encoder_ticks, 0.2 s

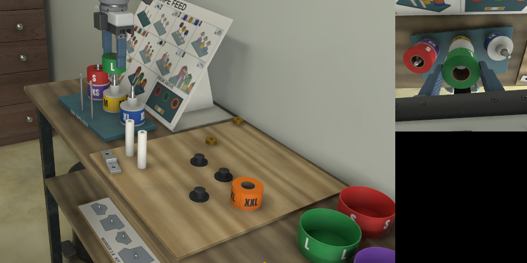R joints -1 24 126 0 30 -3, 469 9 966, -1 0 -100, 8 -100 0, 57. Torso joints 571. Camera 41 -984 1319, 51 73 -45, 84 -54 7
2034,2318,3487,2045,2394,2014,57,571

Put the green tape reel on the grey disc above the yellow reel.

2034,2354,3491,2045,2353,2014,49,571
